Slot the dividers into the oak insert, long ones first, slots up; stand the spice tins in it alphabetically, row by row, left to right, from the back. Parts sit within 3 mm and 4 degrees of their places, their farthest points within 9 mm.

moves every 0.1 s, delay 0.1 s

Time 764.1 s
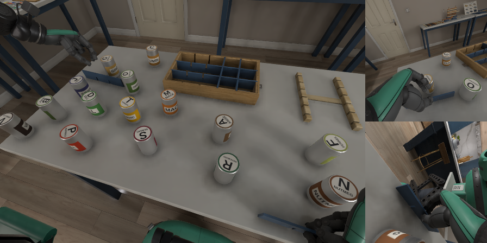C552 R559600257458590512472500404000t515540625i523555625m506555626r491540559l479539554e625543206 L412583388542590489475500403017t515469625i523438625m506437625r490460566l478461559e386539287 E517543

R497464508500503500500r499501498
R493460520500507500500
R488464534500512500500
R485472545500515501500r500501499l500501499
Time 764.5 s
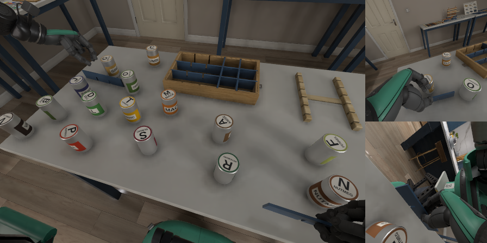C552 R557586263459590516466501406000t515540625i524555625m507555626r490541557l479540552e625544212 L412583388542590489475500403017t515469625i523438625m506437625r490460566l478461559e386539287 E517543

R484482550500517501500e497510538
R483490552501519501500
R482495554501519501500i498491497r500502499
R482499554501519501500
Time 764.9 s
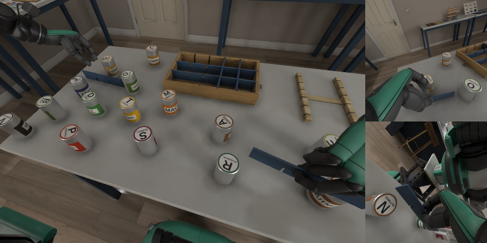C552 R551579285464590525443500418000t515540625i524555625m507555626r490542557l478541551e623549229 L412583388542590489475500403017t515469625i523438625m506437625r490460566l478461559e386539287 E517543

R483500555501520501500
R483500555501520501500e487504533
R482501554501519501500e486502533
R482502554501519501500e484502532
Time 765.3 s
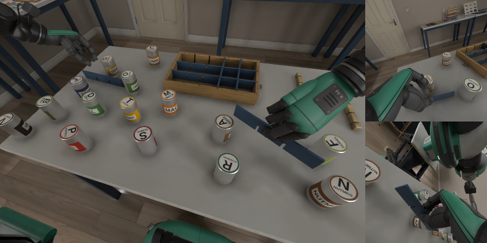C552 R543579308472590533423500436000t515540625i524555625m507555626r490543556l478541551e617551244 L412583388542590489475500403017t515469625i523438625m506437625r490460566l478461559e386539287 E517543

R482504555501519501500e482503531
R483504555501519500500
R483505554501520500500
R482505554502520500500
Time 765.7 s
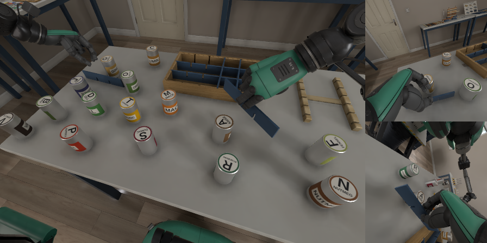C552 R536581331482590539409500459000t515540625i524555625m507555626r490543556l478541551e608552258 L412583388542590489475500403017t515469625i523438625m506437625r490460566l478461559e386539287 E517543

R482505555502519500500
R482504555501519501500e471494530
R482505555501519501500
R483505555501519500500
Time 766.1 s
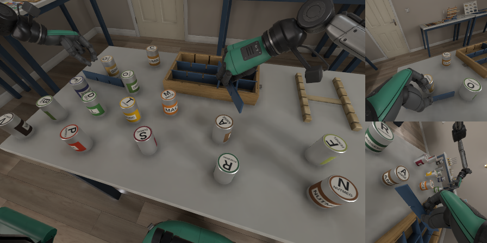C552 R529583355494590543401499486000t515540625i524555625m507555626r490543556l478541551e596550271 L412583388542590489475500403017t515469625i523438625m506437625r490460566l478461559e386539287 E517543

R483505555501519500500
R482505554502519500500
R482506553502519500500
R485505546501516499500
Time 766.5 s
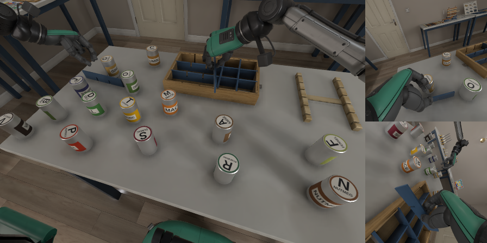C552 R522585378505590543401499514000t515540625i524555625m507555626r490543556l478541551e575547282 L412583388542590489475500403017t515469625i523438625m506437625r490460566l478461559e386539287 E517543

R489504535501512499500
R494503521501508499500e467489507
Re486493503
R502500503
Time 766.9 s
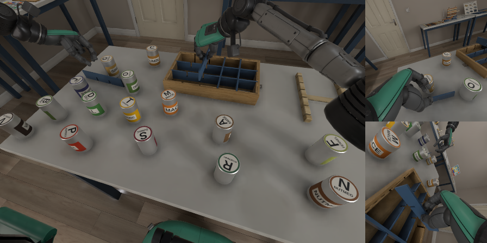C552 R518586390513590542404500529000t515540625i524555625m507555626r490543556l478541551e560542286 L412583388542590489475500403017t515469625i523438625m506437625r490460566l478461559e386539286 E517543

hold
R500501500501500500500
hold
hold
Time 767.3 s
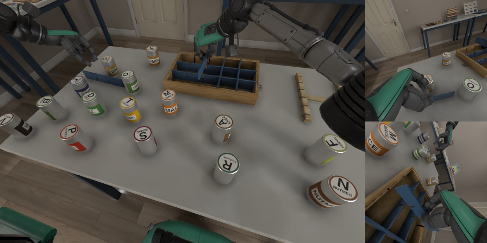C552 R518586391513589543404500529000t515540625i524555625m507555626r490543556l478541551e560543286 L412583388542590489475500403017t515469625i523438625m506437625r490460566l478461559e386539287 E517543

hold
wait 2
R500499499
hold
R501499500
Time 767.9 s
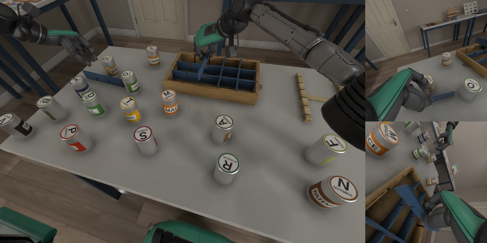C552 R518586391513589543404500529000t515540625i524555625m507555626r490543556l478541551e561543286 L412583388542590489475500403017t515469625i523438625m506437625r490460566l478461559e386539287 E517543

hold
hold
R500502498500499501500
R500506497500497503500
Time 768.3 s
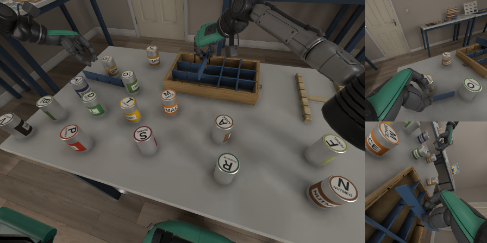C552 R518586391513589543404500529000t515540625i524555625m507555626r490543556l478541551e561543286 L412583388542590489475500403017t515469625i523438625m506437625r490460566l478461559e386539287 E517543

R501509497500497503500e505504500
R501509498500497503500e504502499
R499507498e503502499
R499507497e503502500
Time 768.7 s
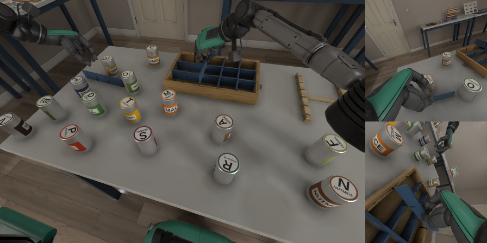C552 R518590390507590544403495525000t515540625i524555625m507555626r490543556l478541551e563544286 L412583388542590489475500403017t515469625i523438625m506437625r490460566l478461559e386539287 E517543

R500506500e498500500
R501504502 L500500500
R500504501
R500504500
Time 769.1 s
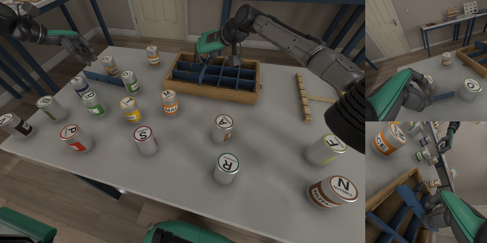C552 R518592390507590544403495525000t515540625i524555625m507555626r490543556l478541551e562545286 L412583388542590489475500403017t515469625i523438625m506437625r490460566l478461559e386539287 E517543

hold
hold
hold
R501507500498500502500t503522491i497489496m498488494
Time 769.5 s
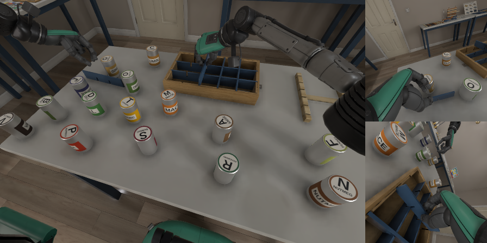C552 R518592390507590544403495525000t515540625i524555625m507555626r490543556l478541551e562545286 L412583388542590489475500403017t515469625i523438625m506437625r490460566l478461559e386539287 E517543

R501512500497500503500t504527488i497487494m498485492l500501500
R501516500t504528487i497486494
R501517500
R500517500
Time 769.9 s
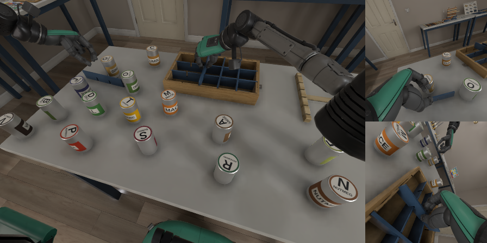C552 R518597390504591542403493525000t515540625i524554625m507554625r490543556l478542551e559547286 L412583388542590489475500403017t515469625i523438625m506437625r490460566l478461559e386539287 E517543

R501516499
R501510499
hold
hold
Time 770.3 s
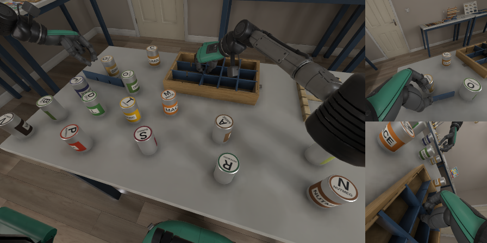C552 R518600390504591542403493525000t515540625i525554625m508554625r490543556l478542551e558548286 L412583388542590489475500403017t515469625i523438625m506437625r490460566l478461559e386539287 E517543

hold
Rt502515494i498493497m498492496 L500500501501501501500
R501504500t499500500i500499500m500499500 L499501502503502503500
Rt500499500i500501500m500501500 L499501502506504505500
R501504500t500499500i500502500m501502500 L499501503508505506500
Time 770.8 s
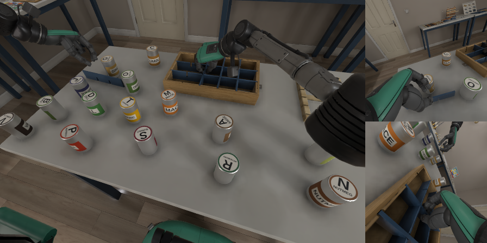C552 R518601390504591542403493525002t515539625i525555626m507555626r490543556l478542551e557548286 L412583389539591491473502404017t515469625i523438625m506437625r490460566l478461559e386539287 E517543

Rt501499500i500502500m500502500 L499501503510505507500
Rt501498500i500502500m500502500 L498501502510505507500
Rt500492499i500508499m500508499r500498503l501498502 L498501501508504505500
R500498499t500487499i499513499m499512499r500497504l500499503 L499500501505502503500
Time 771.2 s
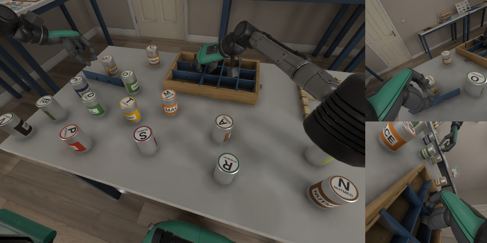C552 R518602390504591541403493525006t515537625i525558626m508558626r490543556l478542551e557549286 L410584390530595501465512407017t515469625i523438625m506437625r490460566l478461559e384539284 E517543

R500493500t500484500i499516500m499515500r500498507l501498506
R500486499t500488500i499510500l500499504 L500500500
R500479495499499501500r500499503
R501475488498499501500i500501500r500500502l500500502
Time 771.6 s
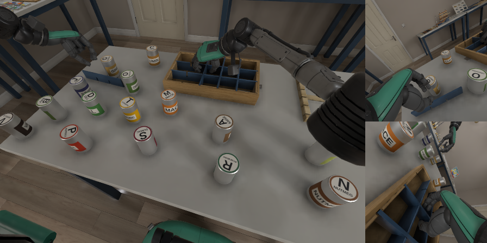C552 R518598389504591541403493525038t515521624i524574625m507573625r490540563l478540557e561547285 L410584390528596504463514408017t515469625i523438625m506437625r490460566l478461559e384539283 E517543

R503478474496497501500r500500502e543491493
R504486459493496500500r500500502
R505491451491495501500l500500501
R504492449491495501500r500500501
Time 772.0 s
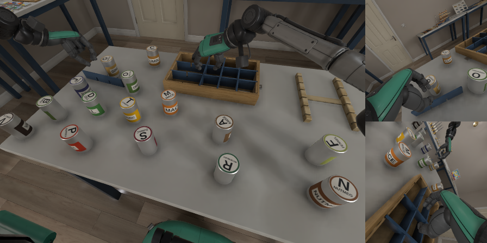C552 R519591376502594534402495521040t515519624i524574625m507574626r490540565l478540558e580544281 L410584390528596504463514408017t515469625i523438625m506437625r490460566l478461559e384539284 E517543

R504492449490495501500
R504492449490495500500e531493483
R504492449490494500500l501499501e528492483
R504492449490494500500e525494483
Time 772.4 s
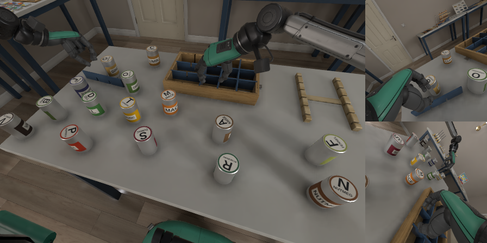C552 R521588354500598522401496515040t515519624i524574625m507574626r490540566l478540559e595542273 L410585390528596504463514408017t515469625i523438625m506437625r490460566l478461559e384539284 E517543

R504493449490495500500e523496483
R504492450490495500500e521496483
R504493451490495499500e518497484
R504493454491495499500e515497485
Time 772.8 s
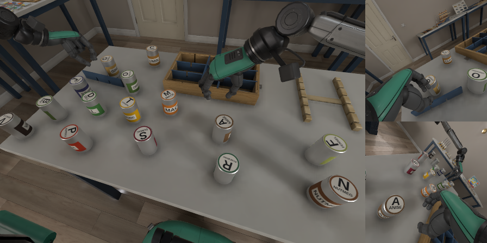C552 R523584332499600509400498508040t515519624i524574625m507574626r490540566l479539560e604540266 L410584390528596503463514408017t515469625i523438625m506437625r490460566l478461559e384539284 E517543

R503495464493496499500e511497489
R501497476495497500500
R500499488
hold
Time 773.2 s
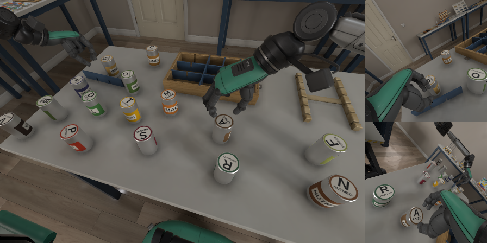C552 R524582318500600500400500503040t515519624i524574625m507574626r490540566l479539560e608540262 L410584390528596504463514408017t515469625i523438625m506437625r490460566l478461559e384539284 E517543

R500499499499500500500
hold
R500500500t500497500i500503500m500503500 L500501500t500498499i500501500m500502500
Rt500492500i500509500m500509500 L500508500t500494499m500501500
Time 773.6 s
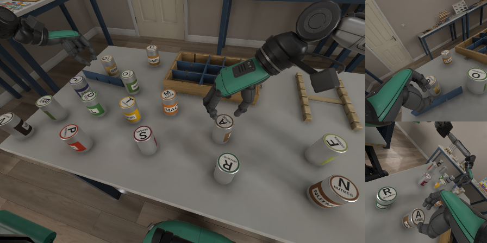C552 R524582318500600500400500503040t515519624i524574625m507574626r490540566l479539560e608540262 L410584390528596504463514408017t515469625i523438625m506437625r490460566l478461559e384539284 E517543

Rt500486500i500514500m500514500 L501516500501501500500t500498500m500501500
Rt500486500i500513500m500514499 L501524500t500495499i500502499m500502499r500500499
Rm500509500 L500528500500500500500t500502500i501500500m500501500r499500500
Ri500504500 L500525499r500500501
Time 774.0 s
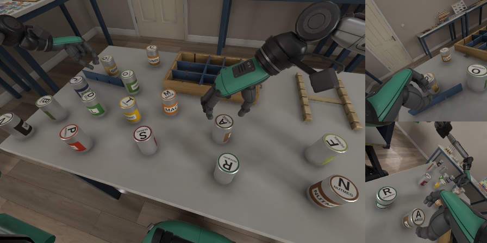C552 R524582318500600499400500503069t515505624i524589625m507589625r490540566l479539560e608540262 L410592390528596504463515408010t515465624i523440625m506440624r490460566l478461559e384541284 E517543

L500518499m500499501r500500501
L500512500
L500510500
L500509500
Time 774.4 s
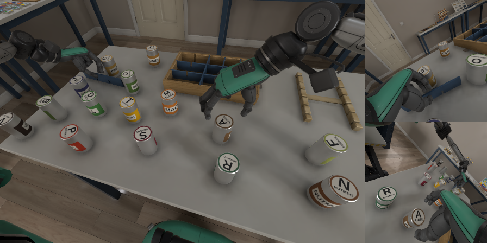C552 R524582318500600499400500503074t515502624i524591625m507592626r490540566l479539560e608540262 L410599390528596504463515408014t515467624i524439625m506439625r490460566l478461559e385543285 E517543

L500509500
L500505500
hold
hold
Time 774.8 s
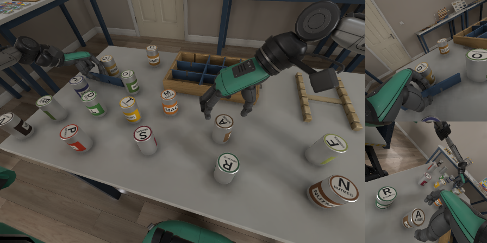C552 R524582318500600499400500503074t515502624i524591625m507592626r490540566l479539560e608540262 L410603390528596504463515408014t515467624i524439625m506439625r490460566l478461559e385543285 E517543

Lt500498500i500502500m500503500
Lt500496500i500504500m500505500
Lm500505500
Lt500497501i500504501m500505500
Lt500497501i500504501m500505500
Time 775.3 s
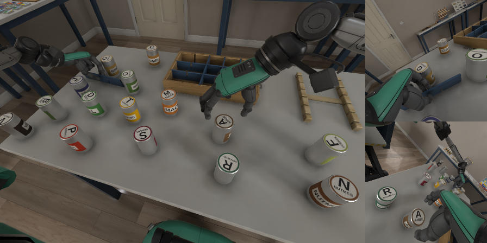C552 R524582318500600499400500503074t515502624i524591625m507592626r490540566l479539560e608540262 L410603390528596504463515408006t515464624i524443625m506444625r490460566l478461559e385543285 E517543

Lt500496500i499506500m500505500
Lt500497499i499502499m500501499
Lt500493497i499503498m500503498r500500498l501500499
Lt501490496i499503498m500504497r500500497l501500497
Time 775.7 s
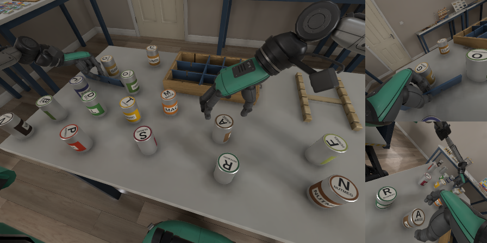C552 R524582318500600499400500503074t515502624i524591625m507592626r490540566l479539560e608540262 L410602390528596504463515408003t515463625i524446626m506446626r490460566l478461559e385543285 E517543

Lt501491497r500500497
Li499504499m499505498r500500497l501500497
Lr500500497l501499497
Lr500500497
